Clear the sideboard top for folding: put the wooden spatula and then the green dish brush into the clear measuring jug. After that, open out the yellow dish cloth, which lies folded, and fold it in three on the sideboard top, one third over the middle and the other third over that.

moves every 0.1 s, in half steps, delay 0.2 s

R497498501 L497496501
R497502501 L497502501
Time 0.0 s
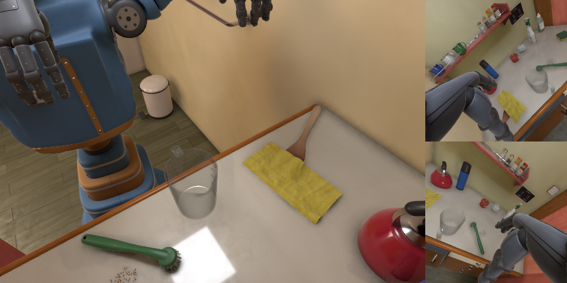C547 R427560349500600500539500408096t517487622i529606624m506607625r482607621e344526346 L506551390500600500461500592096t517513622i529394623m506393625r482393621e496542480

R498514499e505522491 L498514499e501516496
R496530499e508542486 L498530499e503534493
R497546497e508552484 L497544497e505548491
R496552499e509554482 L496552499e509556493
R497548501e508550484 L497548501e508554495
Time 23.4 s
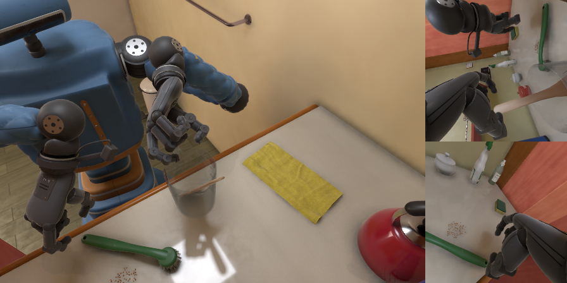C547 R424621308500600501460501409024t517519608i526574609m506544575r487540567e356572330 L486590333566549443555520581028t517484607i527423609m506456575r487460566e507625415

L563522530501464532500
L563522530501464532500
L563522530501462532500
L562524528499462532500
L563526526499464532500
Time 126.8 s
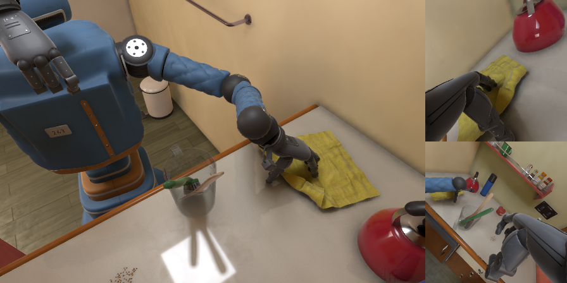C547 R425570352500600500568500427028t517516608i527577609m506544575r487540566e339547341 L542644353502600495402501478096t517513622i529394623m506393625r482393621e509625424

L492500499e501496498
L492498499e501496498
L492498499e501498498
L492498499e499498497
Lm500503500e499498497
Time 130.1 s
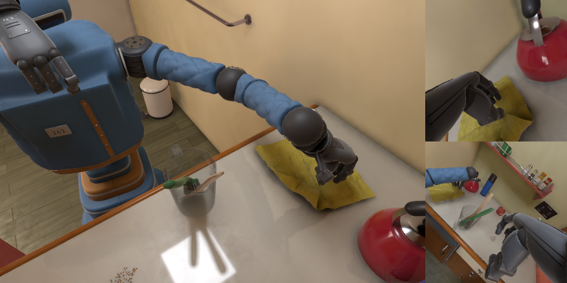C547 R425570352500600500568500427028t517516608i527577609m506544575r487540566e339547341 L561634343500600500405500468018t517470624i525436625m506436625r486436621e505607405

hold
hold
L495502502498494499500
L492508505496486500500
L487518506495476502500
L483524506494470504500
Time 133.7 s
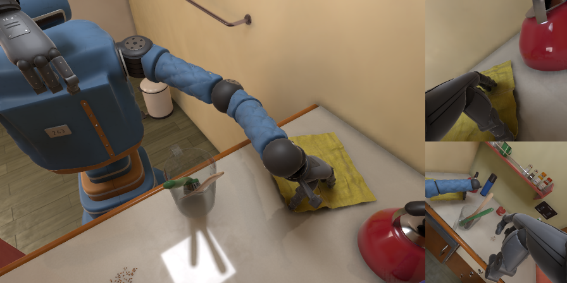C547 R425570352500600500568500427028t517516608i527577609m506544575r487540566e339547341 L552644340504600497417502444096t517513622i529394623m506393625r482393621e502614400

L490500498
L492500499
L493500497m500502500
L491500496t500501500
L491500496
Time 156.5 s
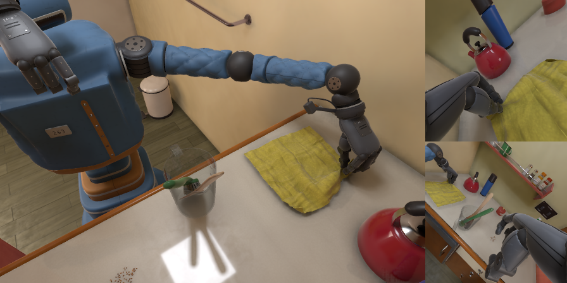C547 R425570352500600500568500427028t517516608i527577609m506544575r487540566e339547341 L576638356503600495454506589000t516461625i524447625m506450626r487452620e514610434

L474486546484500492500
L474500546484500492500
L475512544486500492500
L477520538489502496500
L480522531491502496500
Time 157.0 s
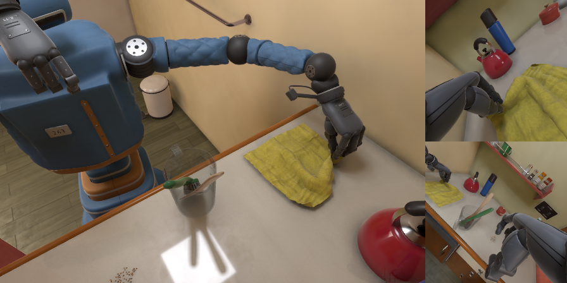C547 R425570352500600500568500427028t517516608i527577609m506544575r487540566e339547341 L571636367511598481455522586000t516461625i524447625m506450626r487452620e512608460

L485520522493500497500
L491510512
L496500505
hold
hold
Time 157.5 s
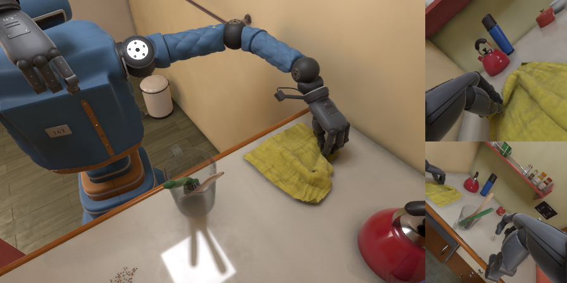C547 R425570352500600500568500427028t517516608i527577609m506544575r487540566e339547341 L568641371513596475456528585000t516461625i524447625m506450626r487452620e510603468

hold
hold
hold
hold
L494502504506496502500
L493506508512492507500
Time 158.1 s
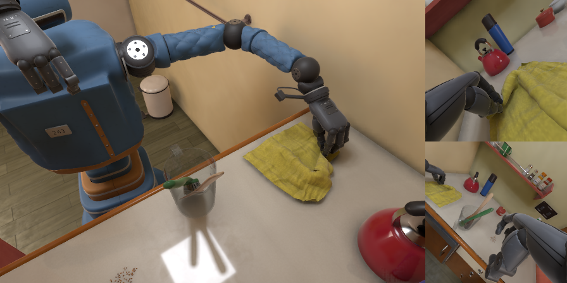C547 R425570352500600500568500427028t517516608i527577609m506544575r487540566e339547341 L569641372512596476456527585000t516461625i524447625m506450626r487452620e510603468

L490506509514490508500
L492504510515490506500
L493502506509494504500
hold
hold
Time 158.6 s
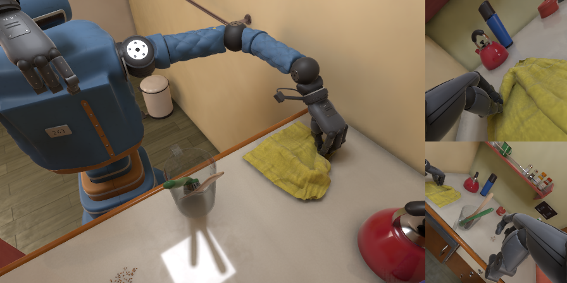C547 R425570352500600500568500427028t517516608i527577609m506544575r487540566e339547341 L567643374509599487448515584000t516461625i524447625m506450626r487452620e510605466

hold
hold
hold
L498496499
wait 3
L495496502t502484494i499508497m500504497r500498501
L493496506t501496497i500499499m500495499r499490501
L493496506t501510499i501489500m500485500r498482501
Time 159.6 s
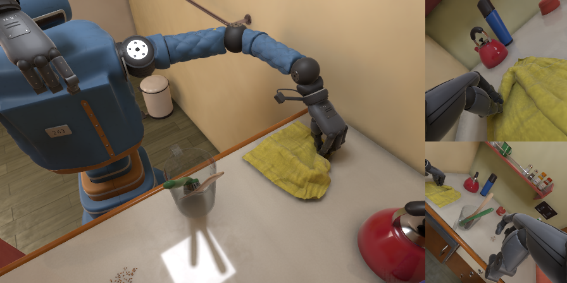C547 R425570352500600500568500427028t517516608i527577609m506544575r487540566e339547341 L567643373508599488448515584000t516461625i524447625m506450626r487452621e510605466

L493496506t500515499i501488499m500482500r498480501
L493496506t500515500i501485500m500485500r499489499
L493494506t500508500i501491500m500493500r500495499
L493494506m500498500
L493492506i500499500
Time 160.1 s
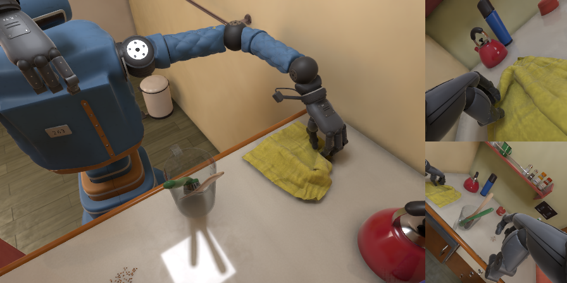C547 R425570352500600500568500427028t517516608i527577609m506544575r487540566e339547341 L566643375509599488448515584026t517475623i525433625m506431625r486432621e510603468

L496482505
L496468500
L493454495500498500500
L489448485501496503500
L477458464507490505500
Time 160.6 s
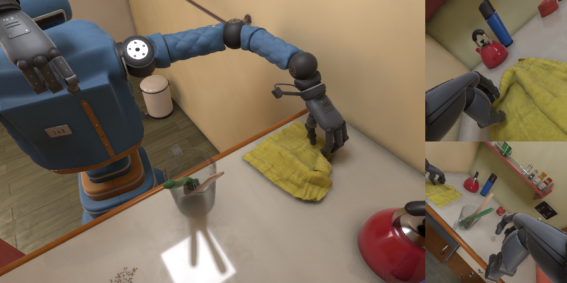C547 R425570352500600500568500427028t517516608i527577609m506544575r487540566e339547341 L565638375508599488448515584029t517476624i526430625m506431625r485431621e510603468

L464472442510484508500
L458480429510482508500
L459484427511482506500e513524404
L459488427509482505500
L461494428505482504500
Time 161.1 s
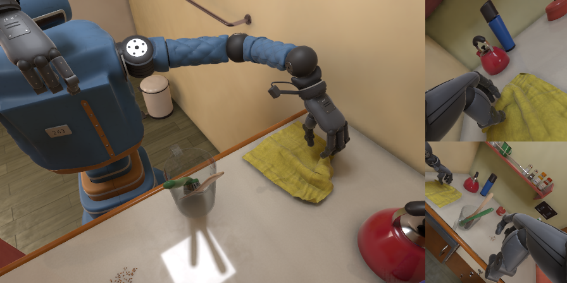C547 R425570352500600500568500427028t517516608i527577609m506544575r487540566e339547341 L558630362503600495438506578029t517476624i526430625m506431625r485431621e514610449

L464504431504484501500
L469508435502486501500
L476508450500490500500
L483504466498494499500
L491500484498496499500
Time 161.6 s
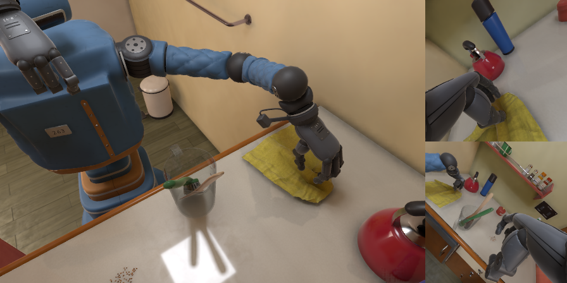C547 R425570352500600500568500427028t517516608i527577609m506544575r487540566e339547341 L549631343501600500426501568029t517476624i526430625m506431625r485431621e513613430

L495498496
hold
hold
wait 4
L507502505500504500500
L518510504500508500500
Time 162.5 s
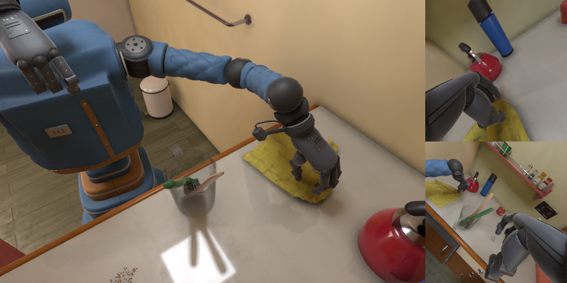C547 R425570352500600500568500427028t517516608i527577609m506544575r487540566e339547341 L548632340501600499425501566029t517476624i526430625m506431625r485431621e512614428

L522524504501508498500
L520538503501508498500
L512540502500506500500
L504536501
L497526501
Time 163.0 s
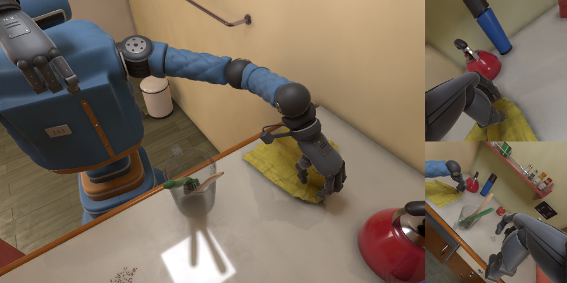C547 R425570352500600500568500427028t517516608i527577609m506544575r487540566e339547341 L553639341501600500429501571029t517476624i526430625m506431625r485431621e512616430

L497518501
L497508501
Lt500499500
hold
hold
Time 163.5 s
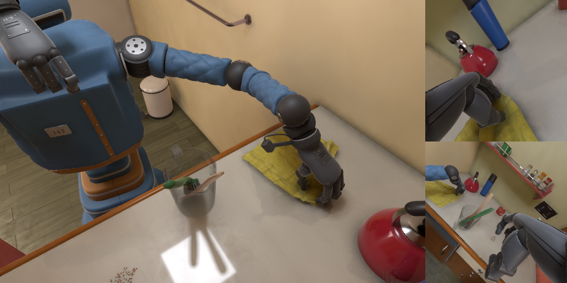C547 R424570352500600500568500427028t517516608i527577609m506544575r487540566e339547341 L553644341501600499430502571029t517476624i526431625m506431625r485431621e512618430

Lt500497500i500504500m500503500r500503500
Lt500495500i499506500m500505500r500505500
Lt500495500m500505500
Lt500495500i499506500m500505500r500505500
Lt500495500i499506500m500505500r500505500
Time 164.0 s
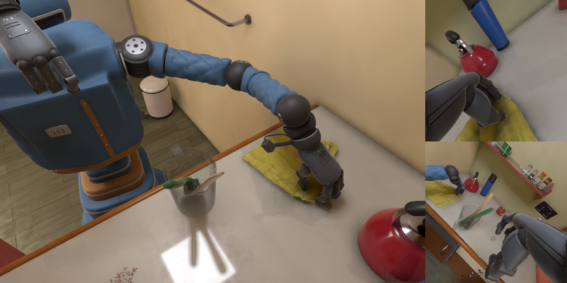C547 R425570352500600500568500427028t517516608i527577609m506544575r487540566e339547341 L553644341501600499430501571021t517473624i525436625m506435625r486435621e512618430

Lt500495500i499506500m500506500r500505500
Lt500495500i499506500m500506500r500505500
Lt500494500i499506500m500506500r500505500
Lt500494500i499506500m500506500r500505500
Lt500494499i499507499m500506499r500505500
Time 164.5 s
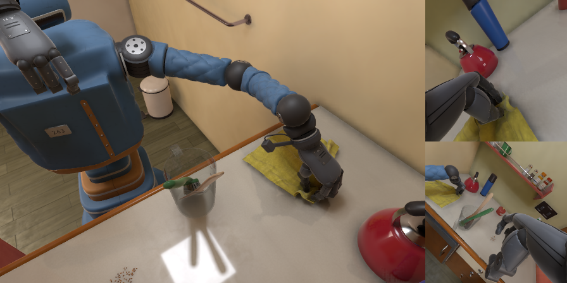C547 R425570352500600500568500427028t517516608i527577609m506544575r487540566e339547341 L553644341501600499430502571007t516468624i524445625m506444625r486442621e512618430

Lt500493500i499506499m500506500r500505500
Lm500505500r500505500
Lt501493500r500505500
Lt501492498i500506498m500503499r500504500
L497506503t502486496i499509497m500505498
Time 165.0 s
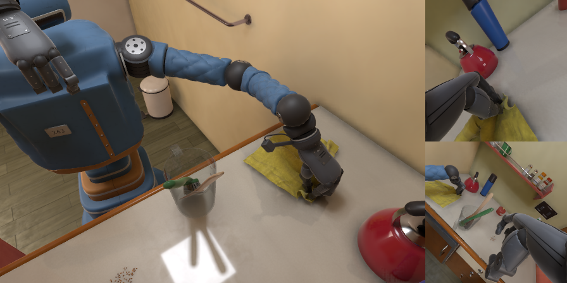C547 R425570352500600500568500427028t517516608i527577609m506544575r487540566e339547341 L553644340501600499430502571000t516463625i524449625m506450626r487450621e512618430

Lt502481493i499511496m500506497
Lm500506497
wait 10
L493498502
L489490502501502498500
L485480501499504497500
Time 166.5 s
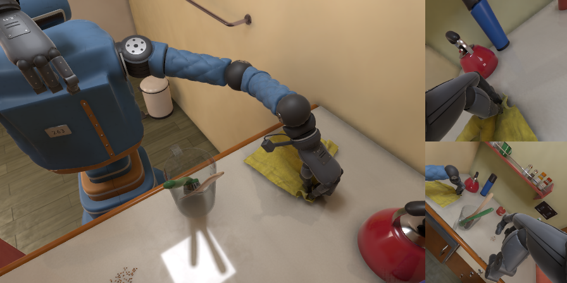C547 R425570352500600500568500427028t517516608i527577609m506544575r487540566e339547341 L553644341501600499429501571000t516463625i524449625m506451625r487452621e512618430

L485472501498504499500
L485472501498504499500
L487478501
L491486501
hold
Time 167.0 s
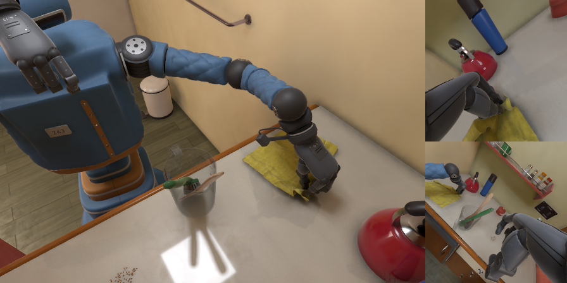C547 R425570352500600500568500427028t517516608i527577609m506544575r487540566e339547341 L550639340502600498432503573000t516463625i524449625m506451625r487452621e513617431

hold
hold
L488490504497502497500
L474482507494504493500
L462476516490506492500
L454478521488506491500e504490551
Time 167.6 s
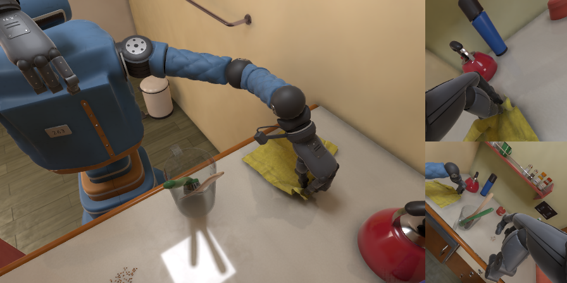C547 R425570352500600500568500427028t517516608i527577609m506544575r487540566e339547341 L548638341504600497433505574000t516463625i524449625m506451625r487452621e513616434

L451486533485508488500
L452500542485508488500
L458512544486508491500
L466520540490508492500
L473522533491506495500
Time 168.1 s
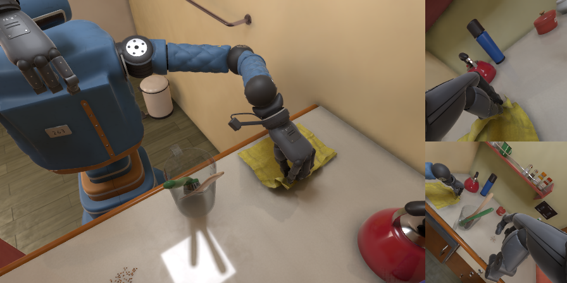C547 R425570352500600500568500427028t517516608i527577609m506544575r487540566e339547341 L537635348513598484439521576000t516463625i524449625m506451625r487452621e513612453

L480520525495502496500
L489510513
L496500505500500500500
hold
hold
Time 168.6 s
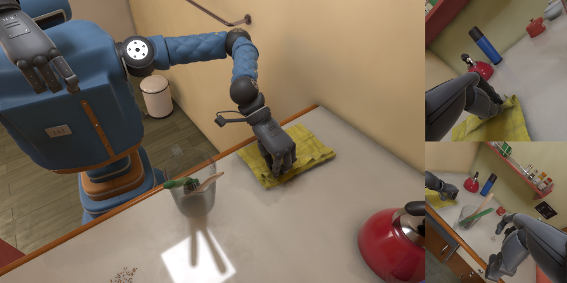C547 R425570352500600500568500427028t517516608i527577609m506544575r487540566e339547341 L532640354517596479442527577000t516463625i524450625m506451625r487452621e511608462

L497496503t502483494i499510496r500499500
L496496505t501498499i500495501m500490502r499487504
L496496505t500527502i503466504m500463504r497464505
L496496505t501547498i505452501m500445500r495446500
L493496506t501545496i505453497
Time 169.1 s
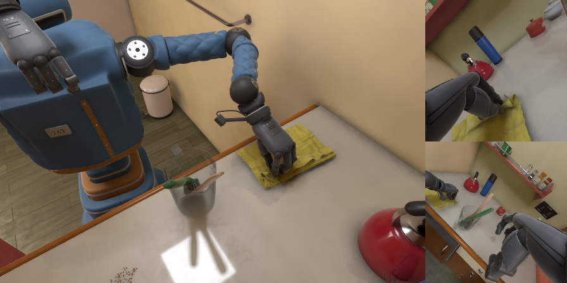C547 R425570352500600500568500427028t517516608i527577609m506544575r487540566e339547341 L532640355516596479442527577011t516468625i524442627m506438628r486437625e511607463

L493494506i503473495
L497486503502502501500m500492497r499492497
L499476502505504504500
L502466501510508508500r500498499
L506460502514510509500m500499500
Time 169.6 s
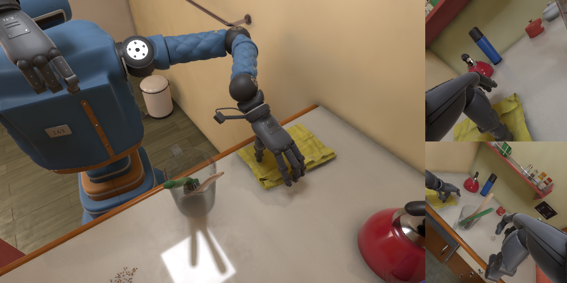C547 R425570352500600500568500427028t517516608i527577609m506544575r487540566e339547341 L532638356515597480443525578096t517512622i529395624m506394625r482394622e511607463

L514464508517512511500
L523474513517514511500
L523484513514512509500
L515492510511508506500
L508496507
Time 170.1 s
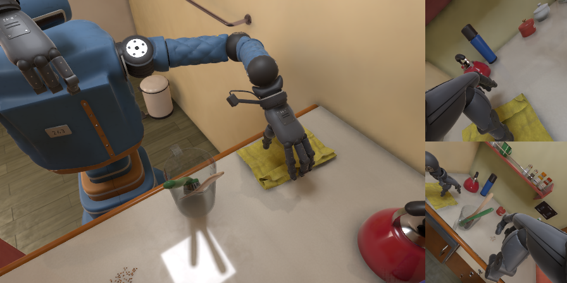C547 R425570352500600500568500427028t517516608i527577609m506544575r487540566e339547341 L536631358504600493451508587096t517513622i529395624m506393625r482393621e513609457

hold
hold
hold
hold
hold
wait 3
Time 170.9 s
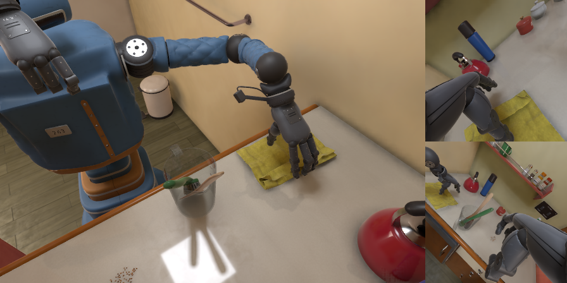C547 R425570352500600500568500427028t517516608i527577609m506544575r487540566e339547341 L537631359503600495452505587096t517513622i529395624m506393625r482393621e513609456

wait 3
L495506502497500501500
L490518503497500503500
L488532504497500503500
L485538505494500504500
L488538504
L492530504497500501500
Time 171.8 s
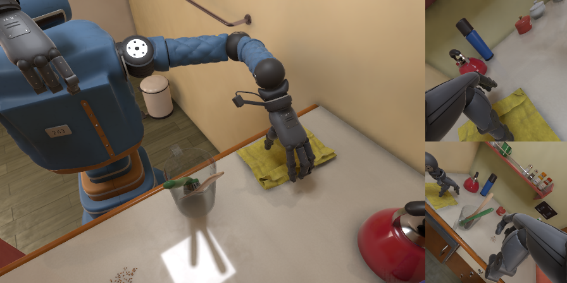C547 R425570352500600500568500427028t517516608i527577609m506544575r487540566e339547341 L535638359500600492452507587096t517513622i529395624m506393625r482393621e512608460

L495522502
L497516503
L497508501
hold
hold
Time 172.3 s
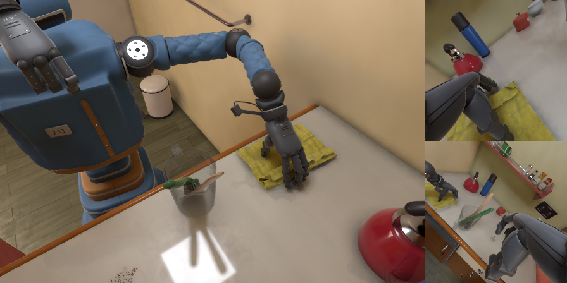C547 R425570352500600500568500427028t517516608i527577609m506544575r487540566e339547341 L535644360499600491452507587096t517513621i529395624m506393625r482393621e511608462

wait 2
L493498506498500499500t500489503i500504501m500504500r500504500
L492498510t500483502i499510501m500510500r501509500
L492498510498500499500t500482502i499511500m500512500r501511500
L493500508t500486500i499508499m500512500r501511500
L495502507498500499500t500489500i499508499m500512500r501511500
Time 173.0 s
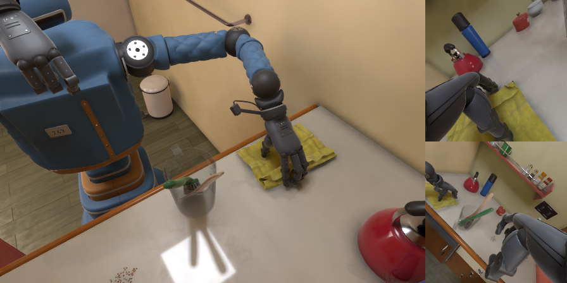C547 R425570352500600500568500427028t517516608i527577609m506544575r487540566e339547341 L534644361499600491452508587084t517503623i528404626m506400625r483400621e511606464

L495500507t500493500i499510500m500512500r501511500
L493500506498500499500i500505500m500505500r500504500
L493500506i500501500r500505500
L495502507499500497500t501484499i500506500m500502500r500505500
L495502507t502473496i499514499m500507499
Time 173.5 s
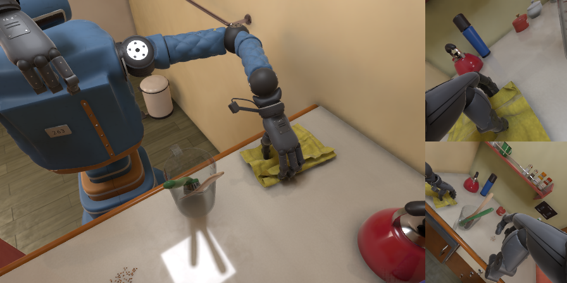C547 R425570352500600500568500427028t517516608i527577609m506544575r487540566e339547341 L533644362499599490452509587059t516491623i527416625m506415625r484414621e510605466

L493500506498500499500t503470494i499516498m500509499r500504500
L493498506496500499500t502483496i499511498m500509499r501507500
L495496509t500497500i500505500m500507500r501510500
L495496509t499505503i500501501m500505500r501510500
L493496506498500499500t499507503r501508500
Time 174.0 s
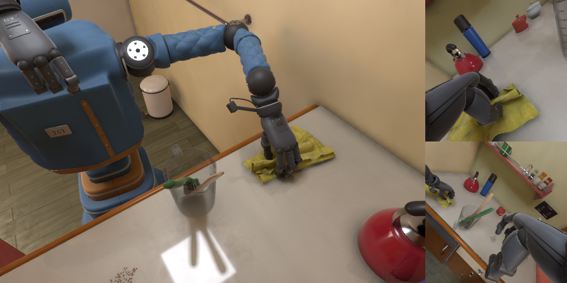C547 R425570352500600500568500427028t517516608i527577609m506544575r487540566e339547341 L532644364501599488452510587016t519461619i525432623m506425624r485423621e510603469

L495496507t499506502i500499500m500502500
L496496505r500504500
Lt500503501i500499500
Lt500503501m500501501
Lt500503501i500499501m500500501
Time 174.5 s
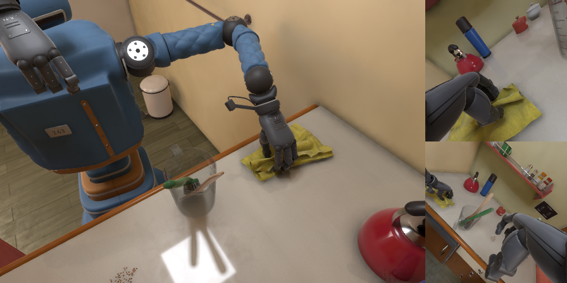C547 R425570352500600500568500427028t517516608i527577609m506544575r487540566e339547341 L532644365501599487452511587022t517469622i525432624m506429624r486434621e509601470

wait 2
L497490503m500501500r500501500
L494482504504500501500
L492484510510500502500
L489496513516500504500
L493506508
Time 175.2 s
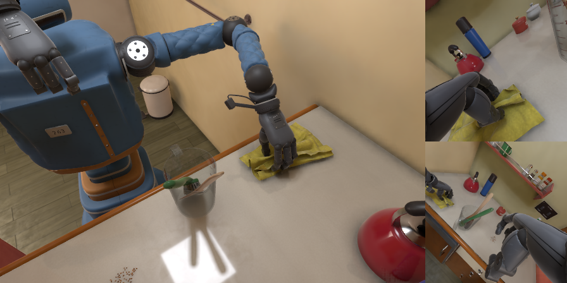C547 R425570352500600500568500427028t517516608i527577609m506544575r487540566e339547341 L531642366500599490452509587025t517471623i526430625m506430625r486435621e509602469

L497512503504500501500
L497510503
hold
hold
hold
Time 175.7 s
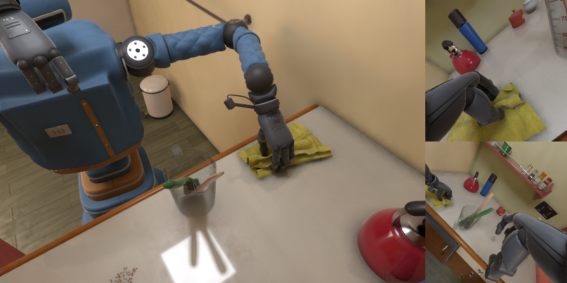C547 R425570352500600500568500427028t517516608i527577609m506544575r487540566e339547341 L530644367498600496452503587025t517471623i526430625m506430624r486435621e510603468

L496500505t500503500i500499500m500498500r500498500
L492500510t499512501i501491500m500491500r499489501
L491500512t500521501i502483500m500483500r498478500
L492500510t500522500i502482500m500483500r498482500
L493502508t500520499m500488500r499487499
L495502507t500514499m500495500r499493499
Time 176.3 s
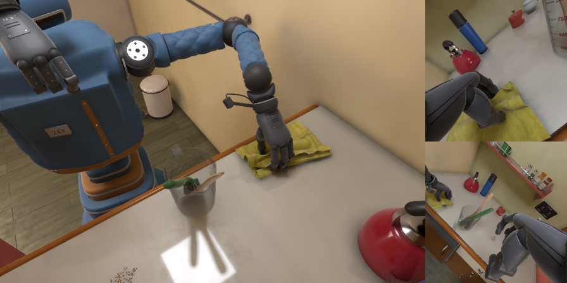C547 R425570352500600500568500427028t517516608i527577609m506544575r487540566e339547341 L529644369498600496451503587050t517484624i527418625m506418625r484420622e509601470

L495500507t500510499
L495500509
L493500508
L493500508t500499500r500501500
L493500508t500491501i500503500m500502500r501506500
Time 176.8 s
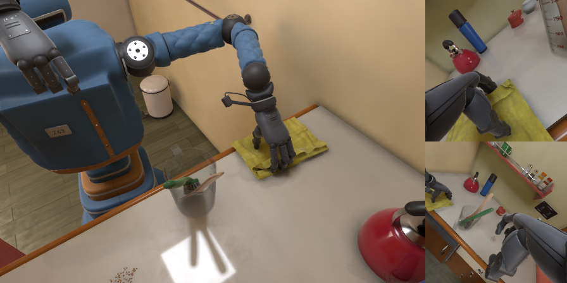C547 R425570352500600500568500427028t517516608i527577609m506544575r487540566e339547341 L528644370498600496452503587075t517502623i528410625m506410624r484410621e508600472

Lt501485501i500506500m500504500
L495500507t501484501i499508500m500505500
L495500507t501489500m500504500r500504500
Li500504500m500504500r501506500
Li500503500m500505500r501507500
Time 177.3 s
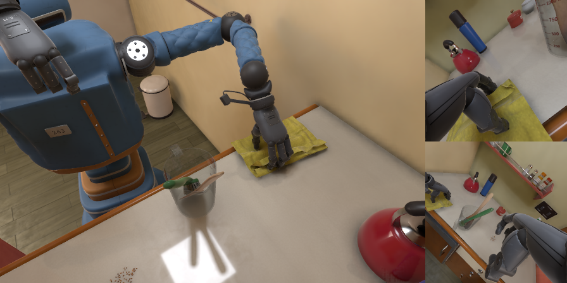C547 R425570352500600500568500427028t517516608i527577609m506544575r487540566e339547341 L527644372498600496452502587057t517489624i527417625m506414624r484416621e508598473

Lt500499500m500505500r501506500
Li500502500m500504500r500505500
Lm500503500
Lr500503500
L497500501t500496500i500503500m500503500
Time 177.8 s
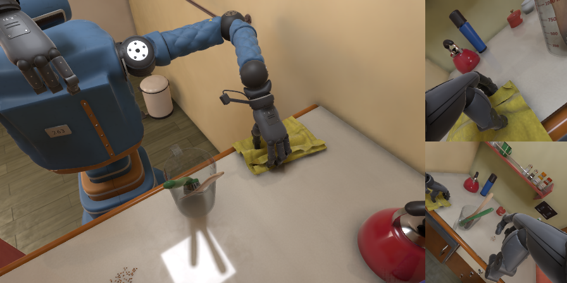C547 R425570352500600500568500427028t517516608i527577609m506544575r487540566e339547341 L527644372498600496452502587049t517486624i526421625m506420625r485425621e508598473

L497490503t501483498i499510499m500506499r500502500
L497478503t502469493i499518497m500510498
L498464506t503462487i498523494m500514497r500504500
L500460511t503471488i498519494m500513497r501507500
L512468524t501490497i499509498m500509499r501509500
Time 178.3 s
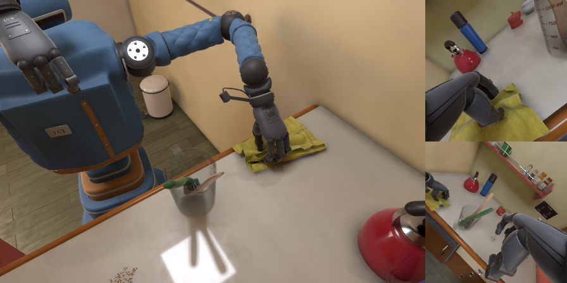C547 R425570352500600500568500427028t517516608i527577609m506544575r487540566e339547341 L527641372498600496452502587005t519457618i525439622m506432623r485428621e507598474

L525480537499502502500t500500501i500506499r501508500
L532488544t500505503i500504500m500501501r501507500e486488527
L534494545499502502500t499508504i500503500m500501501r501506500e485486524
L528498538t499509505i500501501m500500502e487486518
L517498528t499507503i500499501r500503500e492492510
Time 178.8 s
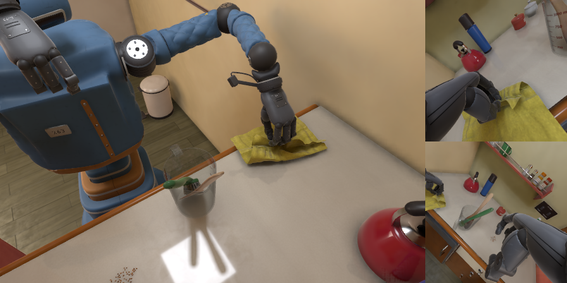C547 R425570352500600500568500427028t517516608i527577609m506544575r487540566e339547341 L534636382497600496453503588000t518457619i525442623m506440622r486441621e503593480

L508494514t500505502r500502500
L502496507500500500500t500511502i501491501m500493501r499491500
Lt500513502i501489501m500490501
Li501491501r499491500
Lr499493500
